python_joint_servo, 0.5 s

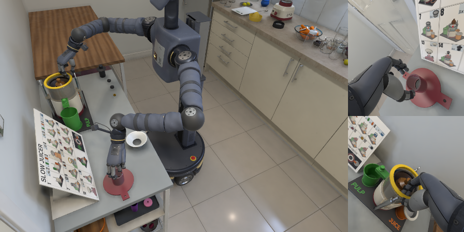R joints 80 47 -72 105 61 -73 44, 591 -162 994, 3 2 -100, 97 26 4, 7, tips 15 36 124, 22 58 125, 8 58 125, -10 43 56, -22 42 51. L joints 72 68 -88 105 43 -85 104, 520 436 846, 0 0 -100, -50 -87 0, 54, tips 15 -12 125, 24 -82 125, 6 -82 126, -10 -40 66, -21 -39 59. Torso joints 655. Base. Camera 560 1033 1718, -34 -63 -69, -90 44 4
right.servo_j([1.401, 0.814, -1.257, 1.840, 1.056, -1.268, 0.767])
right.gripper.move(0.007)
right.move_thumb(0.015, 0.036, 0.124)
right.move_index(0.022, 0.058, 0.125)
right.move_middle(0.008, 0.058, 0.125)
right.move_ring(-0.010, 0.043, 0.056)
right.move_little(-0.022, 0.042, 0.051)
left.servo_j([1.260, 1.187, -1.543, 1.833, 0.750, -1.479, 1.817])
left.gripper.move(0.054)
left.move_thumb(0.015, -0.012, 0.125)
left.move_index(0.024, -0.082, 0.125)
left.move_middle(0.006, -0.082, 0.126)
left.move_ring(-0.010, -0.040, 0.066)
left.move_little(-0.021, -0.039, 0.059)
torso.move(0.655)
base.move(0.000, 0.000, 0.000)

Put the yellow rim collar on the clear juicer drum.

right.servo_j([1.359, 0.852, -1.258, 1.897, 0.984, -1.204, 0.801])
right.gripper.move(0.000)
right.move_thumb(0.018, 0.062, 0.113)
right.move_index(0.021, 0.043, 0.120)
right.move_middle(0.006, 0.045, 0.118)
right.move_little(-0.021, 0.041, 0.052)
